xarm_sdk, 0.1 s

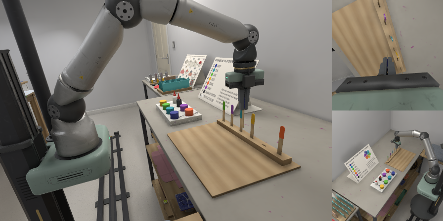R 621 -170 154, 0 0 -100, 96 -26 0, 2. Base. Camera 208 -686 383, 24 91 -33, 95 -29 -11
arm.set_servo_cartesian([620.6, -170.3, 153.6, 179.8, -0.1, 74.7])
arm.set_gripper_position(12)
base.move(0.0, 0.0, 0.0)

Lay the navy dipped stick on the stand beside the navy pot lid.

arm.set_servo_cartesian([601.8, -125.3, 159.5, 179.8, 0.0, 65.5])
arm.set_gripper_position(2)
base.move(0.0, 0.1, 0.0)
